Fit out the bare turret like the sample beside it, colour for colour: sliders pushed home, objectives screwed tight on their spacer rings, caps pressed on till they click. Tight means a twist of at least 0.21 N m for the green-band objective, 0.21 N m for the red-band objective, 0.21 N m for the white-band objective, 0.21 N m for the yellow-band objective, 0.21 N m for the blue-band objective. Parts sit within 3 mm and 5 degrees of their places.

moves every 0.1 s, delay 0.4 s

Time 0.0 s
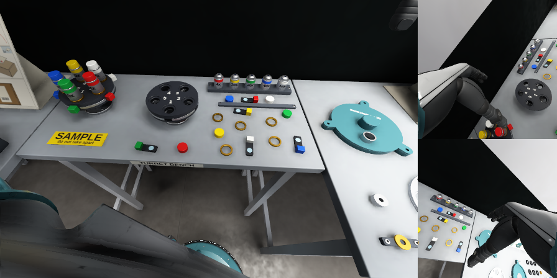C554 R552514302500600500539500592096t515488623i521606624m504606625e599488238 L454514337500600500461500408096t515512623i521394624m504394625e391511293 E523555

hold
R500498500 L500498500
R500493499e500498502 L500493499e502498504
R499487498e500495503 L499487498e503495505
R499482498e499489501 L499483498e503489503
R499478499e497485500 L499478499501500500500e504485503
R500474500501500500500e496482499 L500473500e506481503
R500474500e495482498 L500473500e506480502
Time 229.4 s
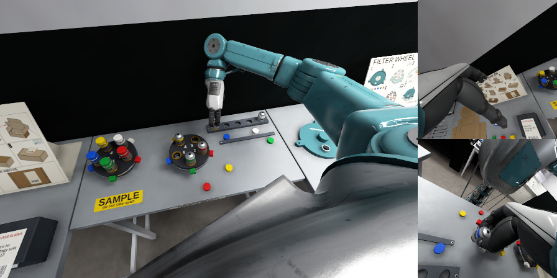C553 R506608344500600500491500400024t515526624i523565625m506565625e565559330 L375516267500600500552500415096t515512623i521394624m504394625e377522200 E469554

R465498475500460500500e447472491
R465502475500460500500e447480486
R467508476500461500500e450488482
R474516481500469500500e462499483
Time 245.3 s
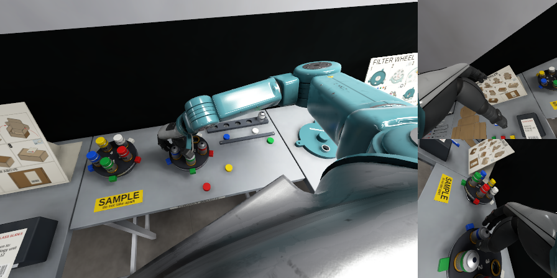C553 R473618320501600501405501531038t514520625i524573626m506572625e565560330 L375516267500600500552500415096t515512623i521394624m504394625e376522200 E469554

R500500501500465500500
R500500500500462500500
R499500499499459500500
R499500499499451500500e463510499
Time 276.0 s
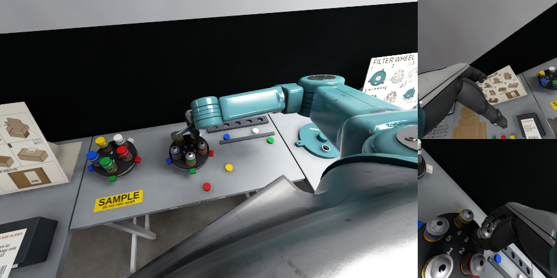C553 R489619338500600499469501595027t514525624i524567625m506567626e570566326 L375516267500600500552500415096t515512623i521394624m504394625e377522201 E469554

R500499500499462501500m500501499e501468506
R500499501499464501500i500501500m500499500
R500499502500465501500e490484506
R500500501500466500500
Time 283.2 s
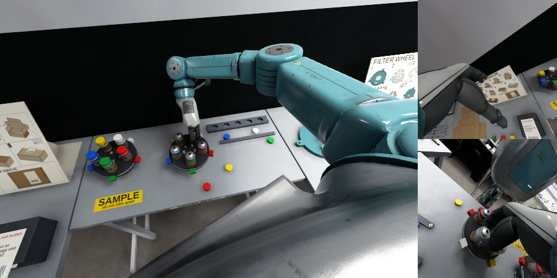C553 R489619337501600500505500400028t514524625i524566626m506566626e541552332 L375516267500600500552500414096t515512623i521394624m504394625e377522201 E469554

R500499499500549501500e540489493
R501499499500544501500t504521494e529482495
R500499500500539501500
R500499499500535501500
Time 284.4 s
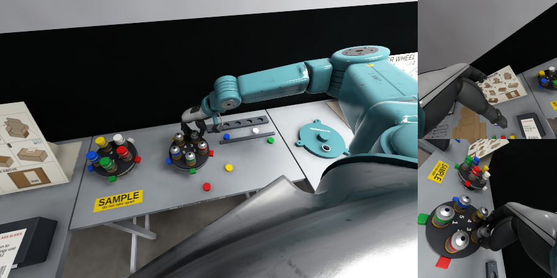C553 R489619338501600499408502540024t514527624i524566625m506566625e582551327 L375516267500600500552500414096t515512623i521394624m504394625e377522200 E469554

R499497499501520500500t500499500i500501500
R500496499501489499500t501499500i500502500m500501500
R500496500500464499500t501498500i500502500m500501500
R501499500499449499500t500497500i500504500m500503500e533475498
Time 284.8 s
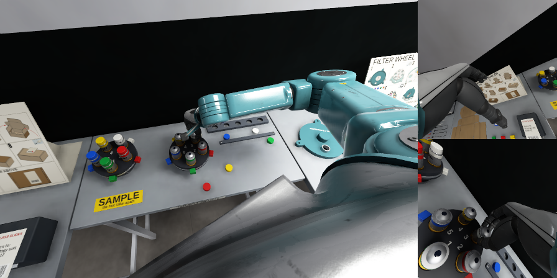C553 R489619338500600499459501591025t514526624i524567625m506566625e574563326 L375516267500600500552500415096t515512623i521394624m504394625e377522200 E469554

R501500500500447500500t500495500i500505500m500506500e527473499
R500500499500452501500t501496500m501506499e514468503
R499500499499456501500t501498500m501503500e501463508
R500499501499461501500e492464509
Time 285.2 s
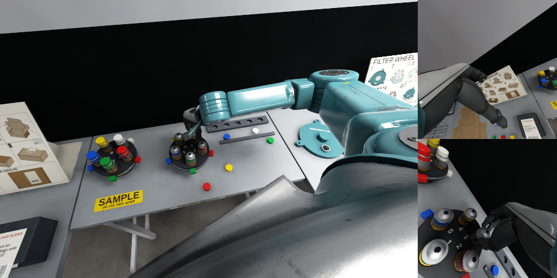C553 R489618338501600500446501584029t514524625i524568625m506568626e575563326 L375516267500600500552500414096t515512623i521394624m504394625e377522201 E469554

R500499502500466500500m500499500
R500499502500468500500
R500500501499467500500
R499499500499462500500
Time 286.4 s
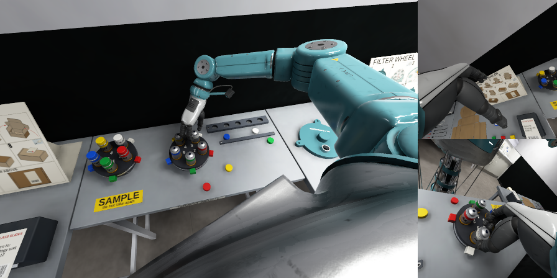C553 R489618338500600500449500414038t515520625i524573626m506573625e563550332 L375516267500600500552500415096t515512623i521394624m504394625e376522201 E469554

R501502501501454499500
R500503501501468499500t500506500i500494500m500495500
R500502501501485499500t500500499i500494500m500495500
Rt500499500i500494500m500495500
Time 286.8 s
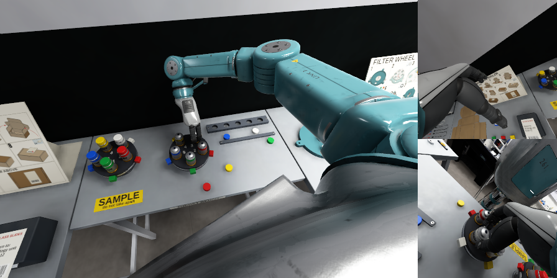C553 R489618337499600499534499406038t515520625i524573626m506573625e539551332 L375516267500600500552500415096t515512623i521394624m504394625e377522201 E469554

R501501500501499500500i500499500m500495500
Rt501508499i499497499m500498499
Rt501517496i499494498m500496498
R500500501500507500500t502521494i499491497m500494497
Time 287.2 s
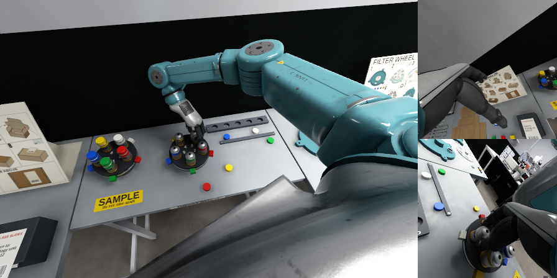C553 R489619338500600499567499426028t515524624i524567626m506567625e531550330 L375516267500600500552500415096t515512623i521394624m504394625e377522201 E469554

R500500501500521500500t501515496i499492498m500495498e508500503
R500500500501536500500t502515497i499491498m500493498
R500500500501549500500t503516496m500493497
R501500500500557500500t503518495i498490497m499492497e546502507
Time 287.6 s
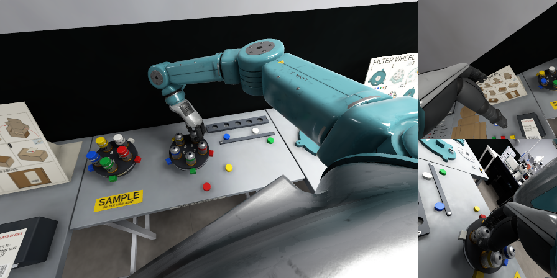C553 R489619338500600500567500426026t515525624i524566626m506565625e531550330 L375516267500600500552500414096t515512623i521394624m504394625e377522201 E469554

R501500500500559500500t504521494i498489497m499491497
R501500500500560500500t504522494e557498502
R501500500500560501500
R501500500500557501500
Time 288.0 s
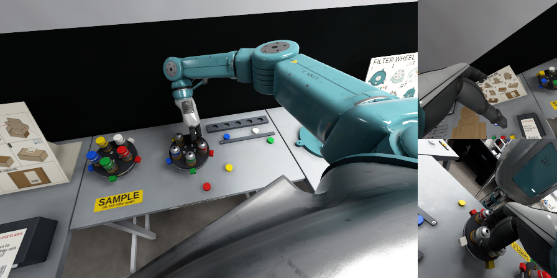C553 R489619338501600501525501403024t514526624i525566626m507565625e539551332 L375516267500600500552500414096t515512623i521394624m504394625e377522201 E469554

R501500500500552501500e543489494
R501500500500548501500e532481495
R501500499500541501500i497488496m500491496
R501500499500534501500
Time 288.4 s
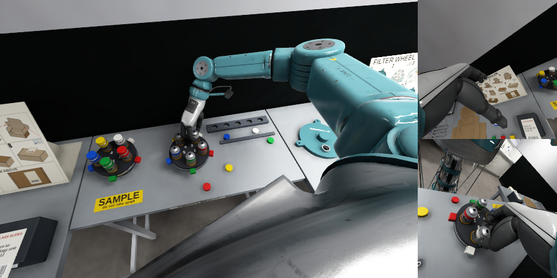C553 R489619338501600501433501426024t514526624i525566626m506565625e562550333 L375516267500600500552500414096t515512623i521394624m504394625e377522201 E469554

R501500498500531500500
R500500498500531500500e510506496
R500501497500533500500e512524493
R500500498500537500500e509533492
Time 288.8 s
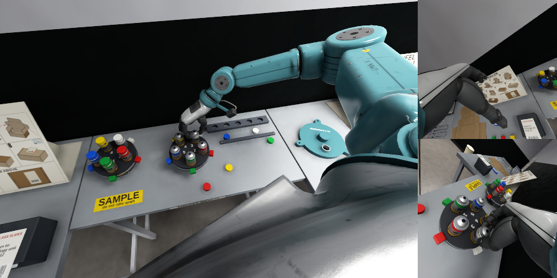C553 R489619338501600500401501483024t514527624i524566626m506565625e576544330 L375516267500600500552500414096t515512623i521394624m504394625e377522201 E469554

R500500499500541501500e501534493
R500500499501548500500t506520494
R500500499501554500500t504517495i499490497m500492497
R499500499501550501500t501506499i499496499m500497499
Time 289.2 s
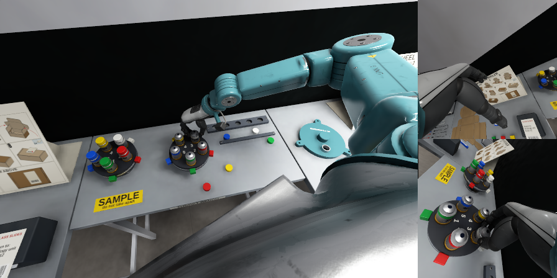C553 R489619338501600500405501531024t514527624i524566625m506565625e580546328 L375516267500600500552500414096t515512623i521394624m504394625e377522200 E469554

R499499499501538500500t499500500i500501500m500501500
R499498499501510500500t499499500m500502500
R499497499501481500500t500499500i500502500m500502500
R500497499500459500500t501498500i500502500m500502500e529480498
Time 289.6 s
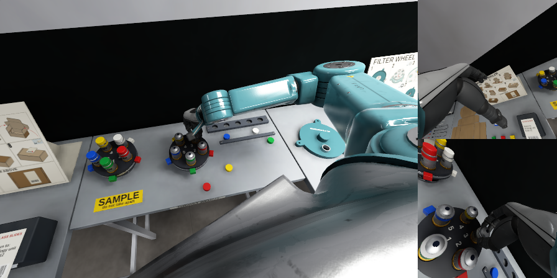C553 R489619338501600499449501586024t515527624i524566625m506565625e576559327 L375516267500600500552500415096t515512623i521394624m504394625e377522201 E469554

R500498499499447499500t501495500i500505500m500505500
R500499500499448500500i500505500m500506500e523475498
R500500500500454501500t501497500
R500499500500458501500m501502500e501477504
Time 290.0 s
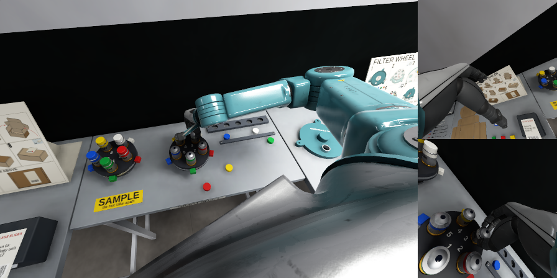C553 R489618338500600500456500590028t513524625i524568626m506568625e572562328 L375516267500600500552500414096t515512623i521394624m504394625e377522201 E469554

R500499500499462501500m501500500e492476507
R500499502500465501500
R500500502500466500500
R500500501500464500500
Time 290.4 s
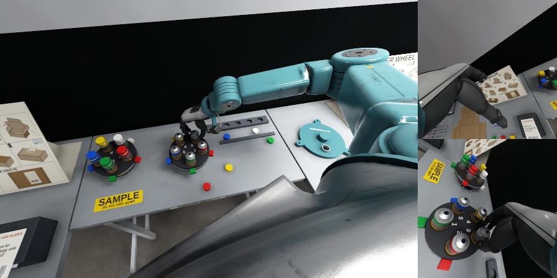C553 R489618337501600500405501530038t515520625i524573626m506574625e582552327 L375516267500600500552500414096t515512623i521394624m504394625e377522201 E469554

R499499499499459500500
R499500499499454500500
R499500499500449500500e458507508
R500500499500444500500
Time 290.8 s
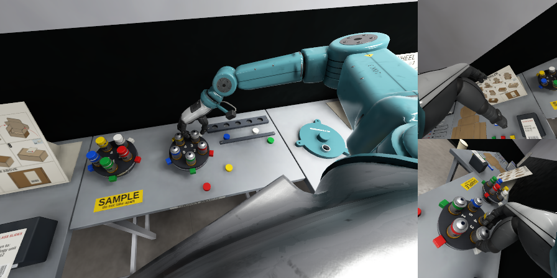C553 R489618338501600500401501485039t515520625i524574626m507574625e578546329 L375516267500600500552500415096t515512623i521394624m504394625e377522201 E469554

R500500500500441500500
R500500500500440499500e440500500
R500500500501440499500
R500500500501441499500t500503500i500497500m500498500
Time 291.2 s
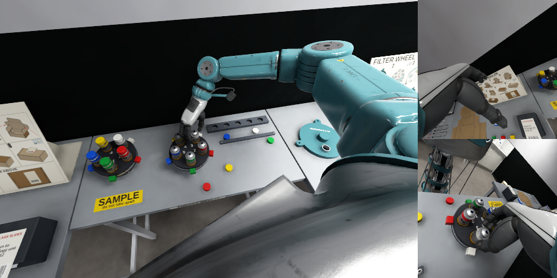C553 R489618338500600500432500427039t515520625i524574626m507574625e566551332 L375516267500600500552500415096t515512623i521394624m504394625e377522201 E469554

R500502500501449499500t500506500i500494500m500495500e462496493
R500503501501461499500i500494500m500495500
R500503501501488499500t500505500i500494500m500495500
R501502500501517499500t500500499i500494500m500495500
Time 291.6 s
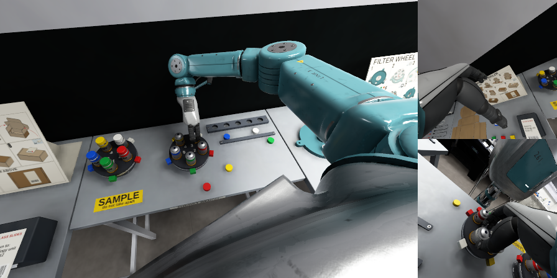C553 R489618337499600499524499403039t515520625i524574626m507574625e543551332 L375516267500600500552500415096t515512623i521394624m504394625e377522201 E469554

R501501500501538500500i500499500m500495500e522502506
R501500501501549500500m500495500
R500500501500553500500t501503500i499496499m500499499
R500500501500555500500t501511498i499492498m499495497e549501504
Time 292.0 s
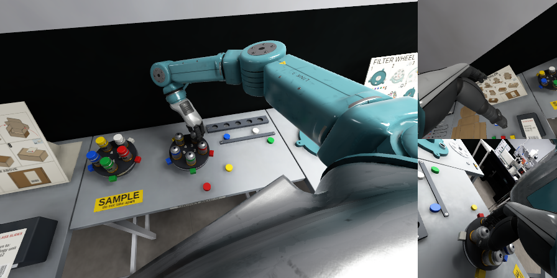C553 R489618338500600499561499420029t515524625i524568626m507568625e532551330 L375516267500600500552500415096t515512623i521394624m504394625e377522201 E469554

R500500501500555500500t502519496i498488497m499491496
R500499501500555501500t502522494i498488496m499490496
R500499501500555501500e552493495
R501499501500554501500
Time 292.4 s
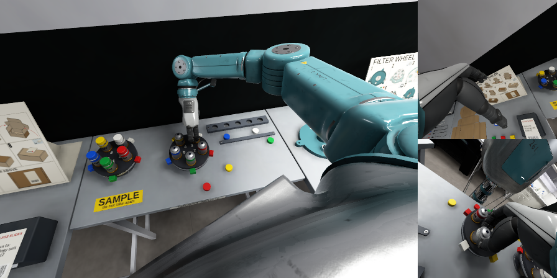C553 R489619338501600500500500400028t515523624i524566626m507566626e545552332 L375516267500600500552500414096t515512623i521394624m504394625e377522201 E469554

R500499501501547501500e535485494
R500499501501539501500i498488497
R501499500500535501500
R501499500500534501500
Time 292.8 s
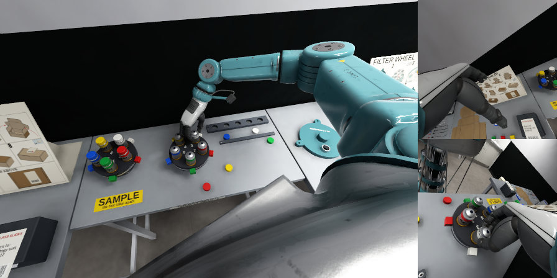C553 R489619338502600500421501439024t514526624i524565625m506565625e566551332 L375516267500600500552500414096t515512623i521394624m504394625e376522201 E469554

R501500499500532500500e510501496
R500500499500531500500e509514495
R500500499500535500500e508527493
R501500499501543500500
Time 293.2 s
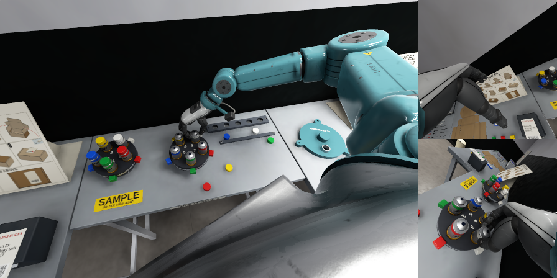C553 R489619338501600500400501493024t514526624i525565626m506565625e578545330 L375516267500600500552500414096t515512623i521394624m504394625e377522201 E469554

R501499500501547500500t503513497i498492498m500493498
R500499500501543500500t501503500i499498500m500498500
R500498500501528500500t500499500i500501500m500501500
R501497500501500500500t500499500
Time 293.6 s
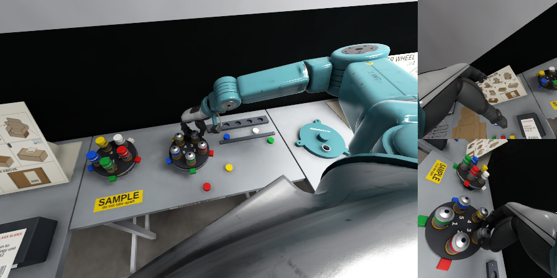C553 R489619337501600499410501543024t513526624i525564626m506566625e581550328 L375516267500600500552500415096t515512623i521394624m504394625e377522201 E469554

R501497500500475500500t500498499i500502499m500501499
R501498499500462500500t500498500m500502500
R500499499500457500500t501495500i500507499m500506499e512480500
R500500499500457500500t501497501i499508500m500506500
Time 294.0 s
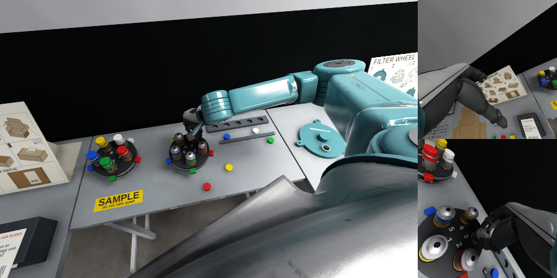C553 R489618338500600500440501580027t513525624i525566626m506567626e576558328 L375516267500600500552500415096t515512623i521394624m504394625e377522201 E469554

R500499501500461500500t502498501i499506500m501505500
R500499502499463500500t501500500i499501500m501501500
R499499501499463500500t501500500
R499500500500462501500m500499500
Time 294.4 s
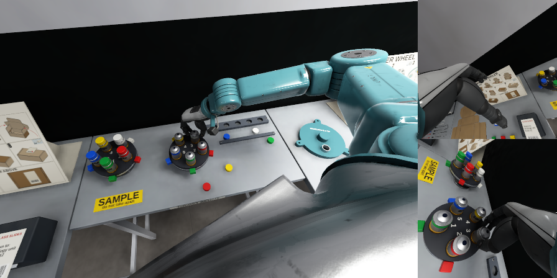C553 R489618337501600500410501544032t513522624i525569625m506570625e581553327 L375516267500600500552500414096t515512623i521394624m504394625e376522201 E469554

R499500500500460501500i500499500e481517503
R500500499499456500500
R500500499499449500500
R499500500500443500500
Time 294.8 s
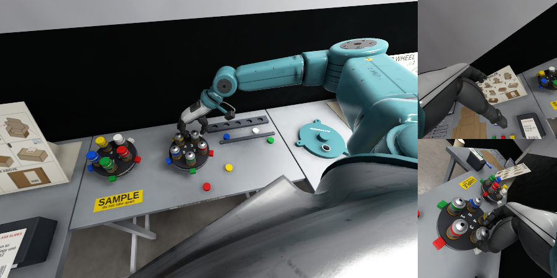C553 R489618338501600500402501482038t515521624i524574625m507574625e579548329 L375516267500600500552500415096t515512623i521394624m504394625e377522201 E469554

R499500499500440500500
R500500499500444499500t500505500i500496500m500496500
R500502500501453499500i500495500m500495500e454496499
R500503500501466499500t500505500i500495500m500495500
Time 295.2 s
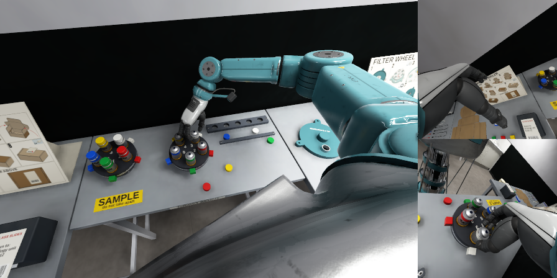C553 R489618338500600500436500423038t515520625i524573625m506573625e567555331 L375516267500600500552500415096t515512623i521394624m504394625e376522201 E469554

R501502501501483499500t501500500i500495500m500495500
Rt500499500i500495500m500495500
Ri500495500m500495500
R500501500501501499500t500504499i500499499m500499499
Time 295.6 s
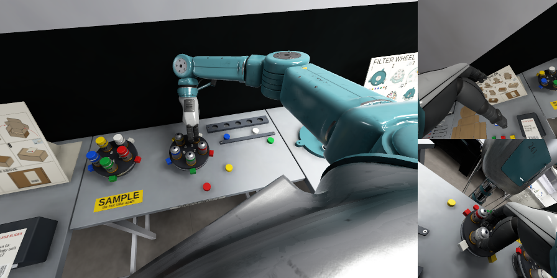C553 R489618337499600499500499400032t515523625i524570625m506570625e546556332 L375516267500600500552500415096t515512623i521394624m504394625e377522201 E469554

Rt501513497i499496498m500496498
R500500501500501500500t502520495i499492498m500493497
Rt502521494i499490497m499491496
R500500500i499489497m499490496
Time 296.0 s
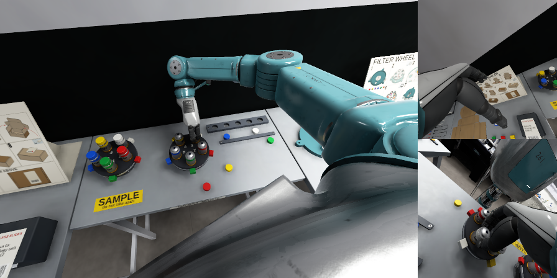C553 R489618338500600499515499401028t515523625i524566626m506566626e542555331 L375516267500600500552500414096t515512623i521394624m504394625e377522201 E469554

R500500500500503500500t503527491i498486495m499486494
R500500500500512500500t504533487i497483494m499484493
R500500500500520500500t504534487
R500500500500522500500t504534486i497482494m500484493
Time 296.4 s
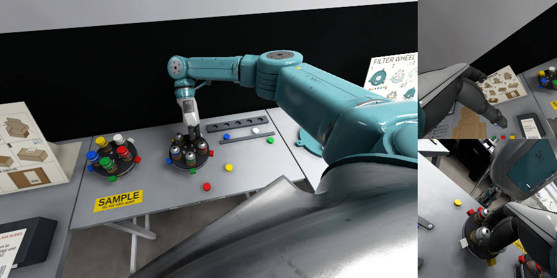C553 R489619338500600500514500401024t515526624i524565625m506566625e542555331 L375516267500600500552500414096t515512623i521394624m504394625e377522201 E469554

R500500500500522500500
R500500500500523500500e523498501
R500500500500523500500
R500500500500522500500
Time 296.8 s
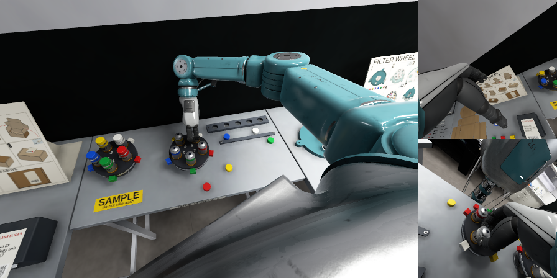C553 R489619338501600500494500400023t515527624i524565625m505565624e546556331 L375516267500600500552500414096t515512623i521394624m504394625e377522201 E469554

R500500500500522500500
R500500500500523501500
R500500500500523501500
R500500500500522500500
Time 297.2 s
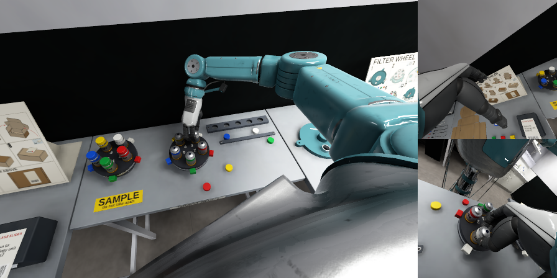C553 R489619338501600500465500406023t515527624i524564625m507565625e555556332 L375516267500600500552500414096t515512623i521394624m504394625e377522201 E469554

R500500500500522500500
R500500500500522500500e520494497
R500500500500522500500
R500500500500523500500
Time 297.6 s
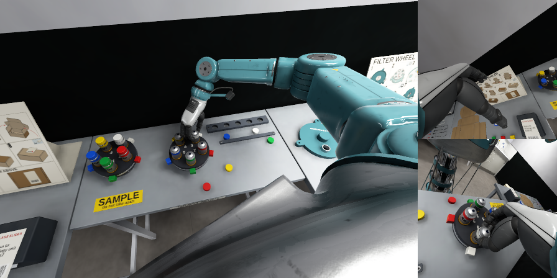C553 R489619338500600500433500426023t514527624i524564625m507565625e565556331 L375516267500600500552500414096t515512623i521394624m504394625e377522201 E469554

R500500500500523500500t507534486
R500500500500523500500
R500500500500523500500
R500500500500522500500
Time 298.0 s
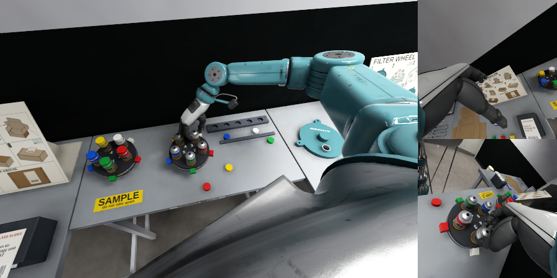C553 R489619338501600500412500452023t513527624i524564625m507565625e573554330 L375515267500600500552500414096t515512623i521394624m504394625e377522201 E469554

R500500500500523500500
R500500500500523500500
R501500500500521500500t511535486m498482493
R500500501500515500500
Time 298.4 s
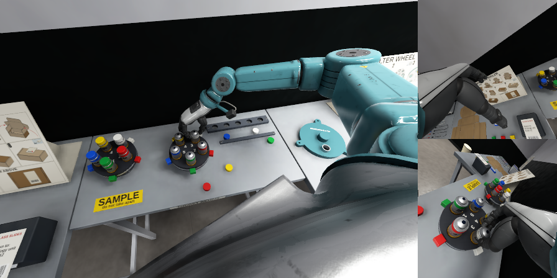C553 R489619338501600500401501484023t512527624i524564625m507565625e579553328 L375515267500600500552500414096t515512623i521394624m504394625e377522201 E469554

R500500501500511500500t514534486m498481492
R500499501500509500500e500498500
R500500501500508500500t515535486m500482492
R500500501500508499500
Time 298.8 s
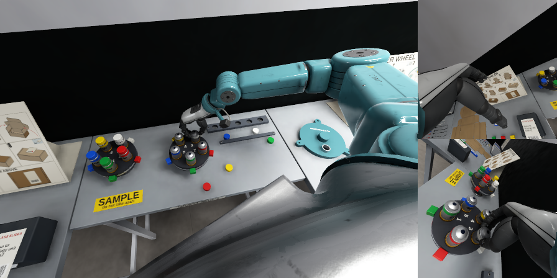C553 R489619337500600500401500514022t509527623i525563625m506566625e582552327 L375515267500600500552500414096t515512623i521394624m504394625e377522201 E469554

R500500500500500500500t516535485m500483492
hold
hold
Rt517535485i495483493
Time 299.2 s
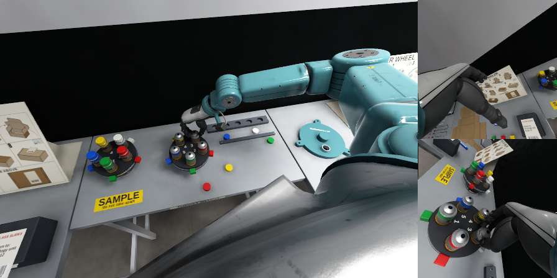C553 R489619338500600500403500525022t509527624i525563625m506565625e582552327 L375516267500600500552500415096t515512623i521394624m504394625e377522201 E469554

hold
Rt516534486i496483493
Rt509517496i498492498m500492497
R500499500t499500500i501500500m501500500
